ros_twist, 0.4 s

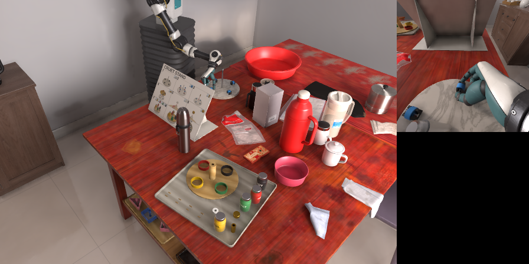R 538 -343 38, 49 -32 -81, -53 -85 1, 18, tips 15 23 124, 15 69 126, 7 44 65, -10 42 58, -22 41 52. Base. Camera 1348 -1908 1124, -38 67 -64, 87 50 0

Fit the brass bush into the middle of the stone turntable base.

twist: {linear: {x: -0.034, y: -0.012, z: 0.124}, angular: {x: -0.01, y: -0.01, z: 0.22}}
gripper: {position: 0.026}
thumb: {thumb_x: 0.000, thumb_y: -0.011, thumb_z: 0.000}
index: {index_x: 0.000, index_y: 0.013, index_z: 0.000}
middle: {middle_x: -0.002, middle_y: 0.000, middle_z: 0.016}
ring: {ring_x: 0.001, ring_y: -0.004, ring_z: 0.014}
little: {little_x: -0.002, little_y: 0.000, little_z: 0.007}
cmd_vel: {linear: {x: 0.000, y: 0.000}, angular: {z: 0.000}}
